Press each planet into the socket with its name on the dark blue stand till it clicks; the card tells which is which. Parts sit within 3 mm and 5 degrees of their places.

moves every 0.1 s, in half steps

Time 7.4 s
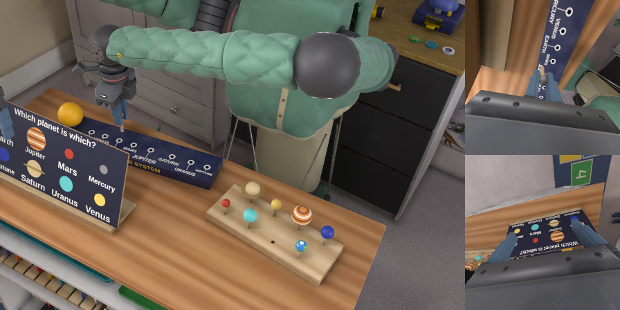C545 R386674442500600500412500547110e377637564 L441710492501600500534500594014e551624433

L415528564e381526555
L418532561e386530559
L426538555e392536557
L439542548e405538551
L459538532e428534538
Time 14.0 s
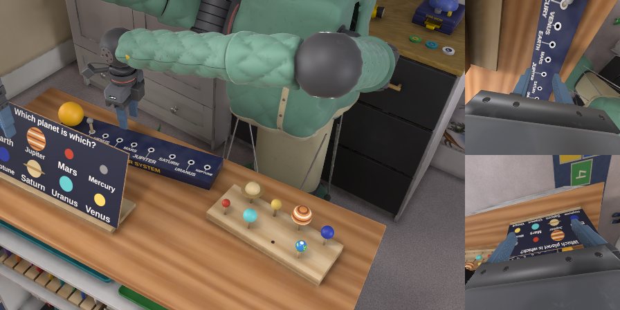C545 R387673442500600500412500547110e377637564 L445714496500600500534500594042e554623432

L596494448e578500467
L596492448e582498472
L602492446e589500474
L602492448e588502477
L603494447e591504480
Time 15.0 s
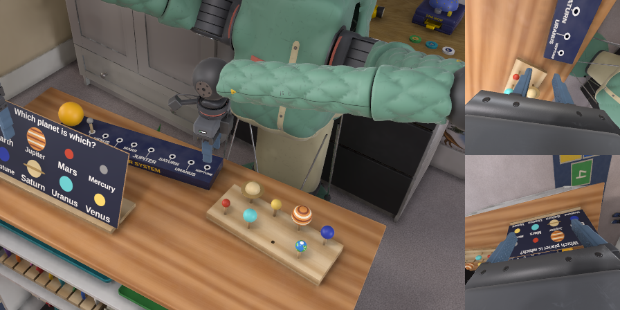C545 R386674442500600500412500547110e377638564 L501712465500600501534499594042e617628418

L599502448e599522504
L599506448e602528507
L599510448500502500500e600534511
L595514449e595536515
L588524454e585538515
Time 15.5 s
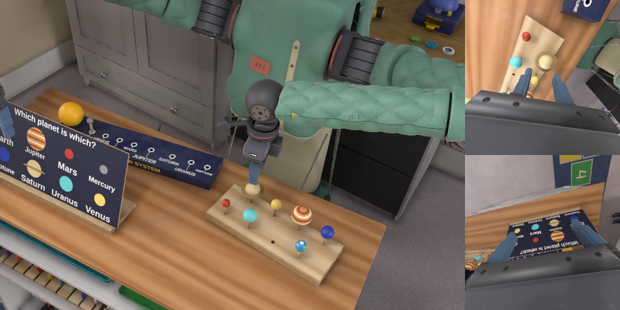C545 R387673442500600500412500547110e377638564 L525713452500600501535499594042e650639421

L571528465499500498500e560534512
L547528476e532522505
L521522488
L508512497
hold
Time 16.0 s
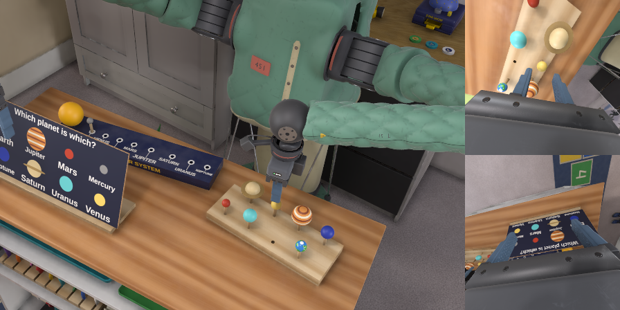C545 R386674442500600500412500547110e377638564 L538720445500600501535499594042e662646423

hold
hold
L503522500
L500546500
L500560500
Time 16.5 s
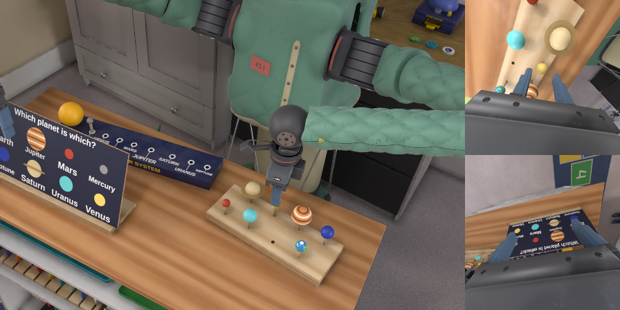C545 R387673442500600500412500547110e377638564 L538725445500600500535499594042e661648422

L503558500e475512484
L503546500e477506487
L503528500e481502489
L503512500
hold
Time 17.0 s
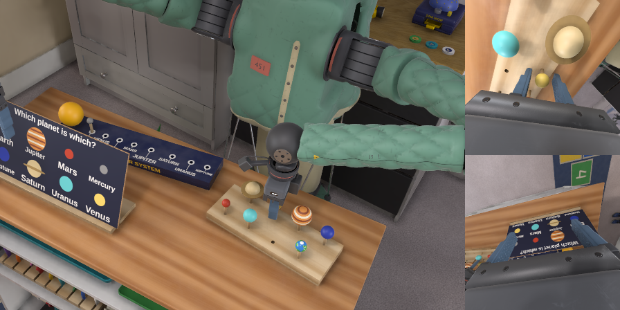C545 R387673442500600500412500547110e377638564 L538735445500600500535499594042e659652420

hold
hold
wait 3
L500502500
hold
L503500500
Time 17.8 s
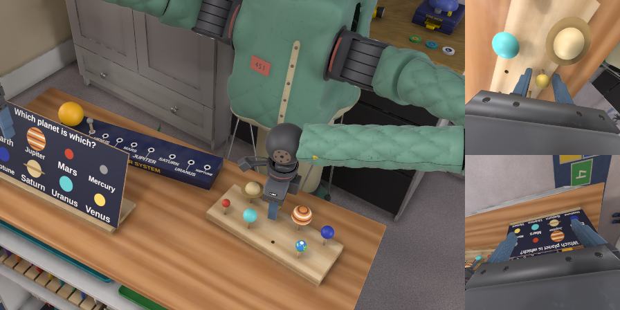C545 R387673442500600500412500547110e377638564 L538736445500600500535499594042e659652420

hold
L503500500498500501460
L503500500498500501460
L503500500500500500460
L503500500500500500467
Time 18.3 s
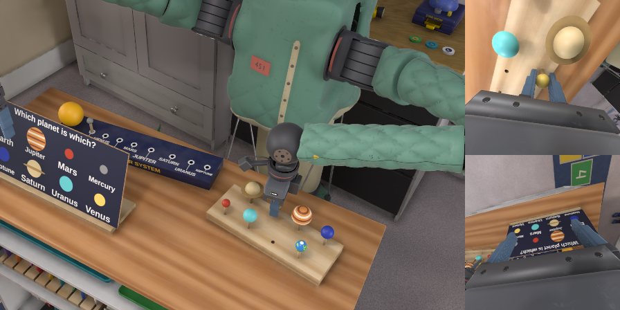C545 R387673442500600500412500547110e377638564 L538735445500600500535500594023e659652420

hold
hold
L503496500
L503474500
L498446501
L489420509e481454508
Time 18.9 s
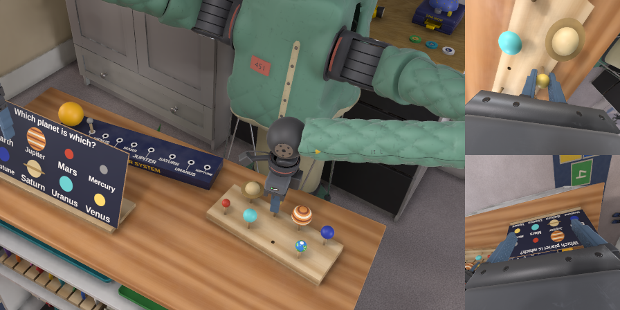C545 R387673442500600500412500547110e377638564 L538730445500600500535500594023e660650421

L477408516e465440507
L453416527e435434498
L434436539e407434491
L417452547e385436489
L413466551e377444489
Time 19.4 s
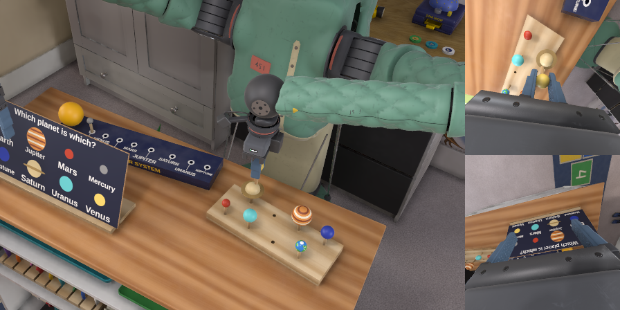C545 R386674442500600500412500547110e377638564 L523710453501600500535500594023e644634421

L409478553e369450491
L409486553e368456494
L408492554e365462499
L406496555e366466503
L408500554e363474510
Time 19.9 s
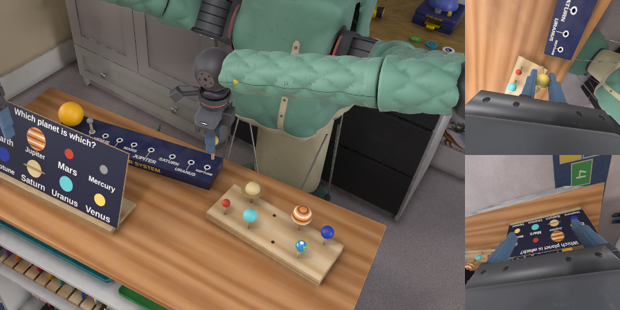C545 R387673442500600500412500547110e377638564 L499706466501600500535500594023e612624420

L408502551e366480513
L408506554e364484517
L408508554e364488525
L408510554e367494528
L408512554e371500533
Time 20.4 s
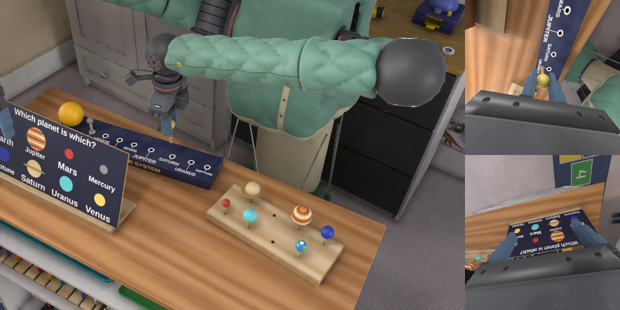C545 R387674442500600500412500547110e377637564 L473707481501600500535500594023e579620425

L409514553e375504535
L411516552e376508539
L411518552e376512543
L409522553e379518546
L411526552e381524550
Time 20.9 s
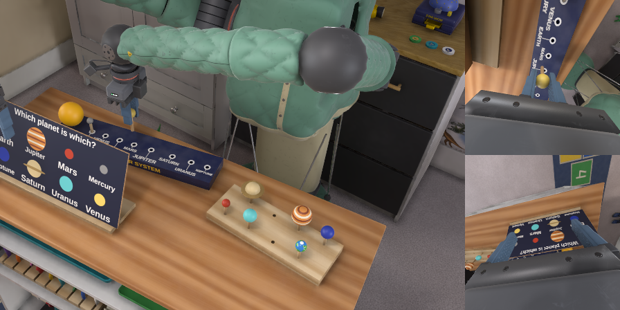C545 R386674442500600500412500547110e377637564 L444713497501600500535500594023e550622435

L414530549e385530552
L425536544e396534548
L442538536e412534541
L466534521e437530529
L487524510e456524519
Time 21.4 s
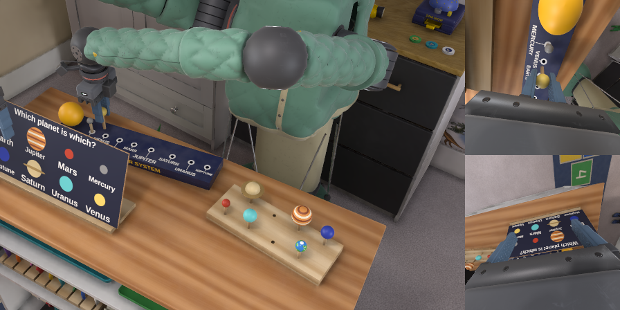C545 R386674442500600500412500547110e377637564 L425722507501600500535500594023e530628444

L501512504
hold
hold
hold
L503516500
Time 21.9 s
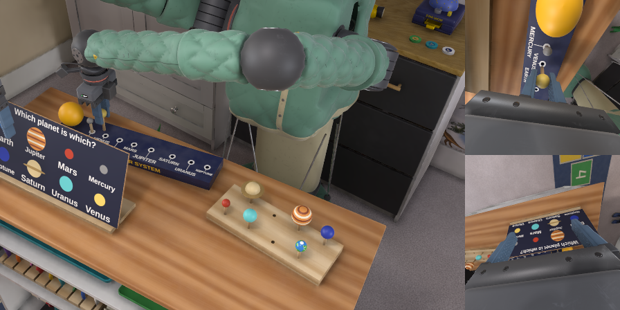C545 R387673442500600500412500547110e377637564 L425724508500600500535500594023e529629444

L504532502
L504534502
L503528500
L503526500e473516514
L504526502
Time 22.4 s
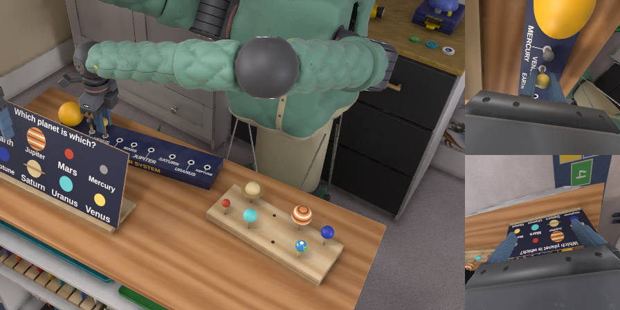C545 R386674442500600500412500547110e377637564 L425732508500600500535500594023e527632443

L504524502
L504528502
L504530502
hold
hold
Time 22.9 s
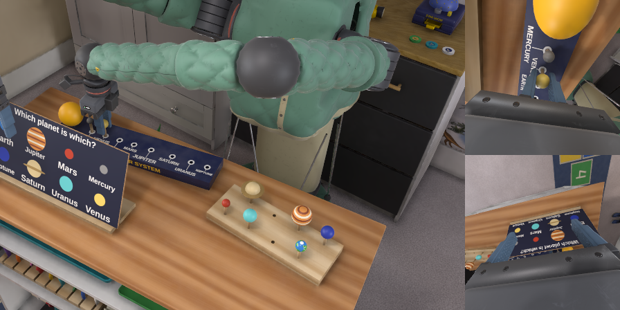C545 R387673442500600500412500547110e377637564 L425733508499600500535501594023e526634443

hold
L504514502
L507500502
L507496502
hold
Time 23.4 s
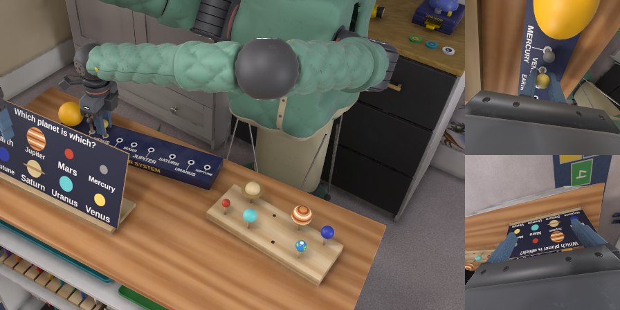C545 R386674442501600500412500547110e377637564 L425733508500600500535500594023e527634443

L505496503
hold
L505496503500500500520
hold
hold
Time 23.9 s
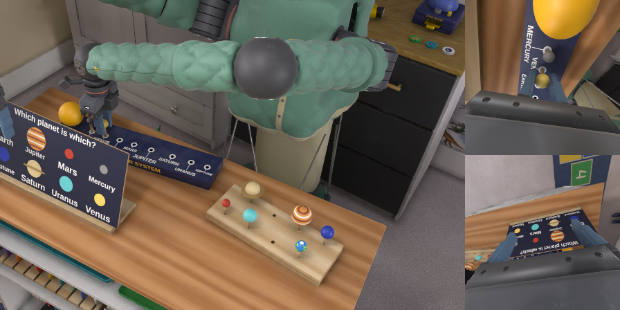C545 R387673442500600500412500547110e377637564 L425733508500600500535500594026e527633443

hold
L502498499
L502482499e483500514
L505460496e493488513
L522442486e512480503
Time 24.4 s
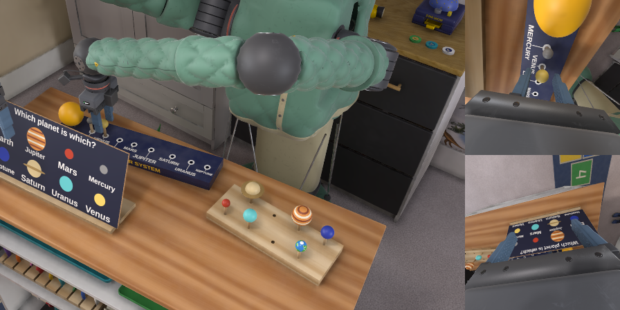C545 R386673442500600500412500547110e377637564 L426728508500600500535500594043e528630444

L542434470e535476490
L565444454e554478475
L581462444e563488466
L584478439e564494462
L586486438e566498464
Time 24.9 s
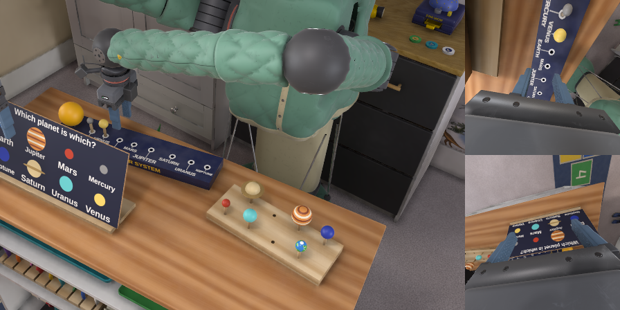C545 R387673442500600500412500547110e377637564 L440716497500600500535500594043e550623434

L585488436e570500466
L583492438e572502469
L582492436e575502472
L585492436e579504474
L586492438e583504476
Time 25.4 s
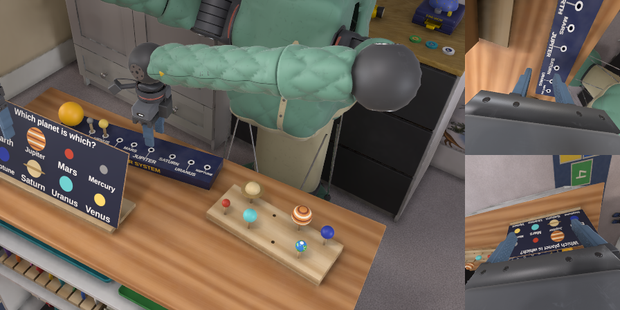C545 R387673442500600500412500547110e377637564 L463713480500600500535500594043e577623424

L589494435e585506479
L589494438500500500500e583510483
L589496438e585512485
L586498438e583514489
L583498438e582516492
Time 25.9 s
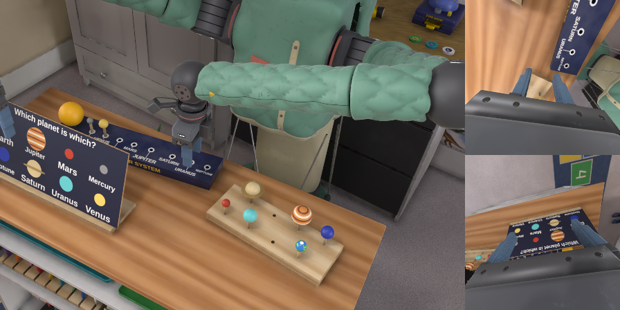C545 R387673442500600500412500547110e377637564 L487711463499600500535500594043e606627418

L586500435e588518495
L588500437e586520499
L589500438e586522503
L588500437e586524506
L586502438e581526510
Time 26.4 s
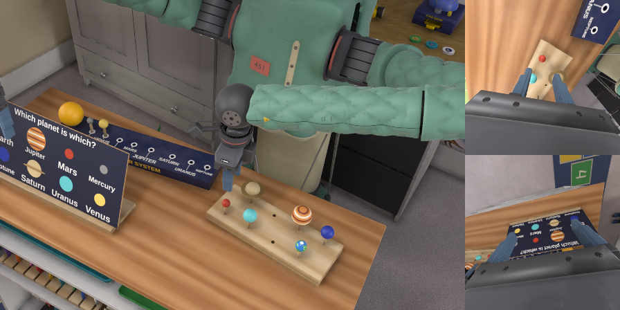C545 R387673442500600500412500547110e377637564 L511712445500600500535500594043e636634419

L588504437e581528513
L588508437e581530516
L586508438e575530518
L586512438e573534519
L584516439e569534520
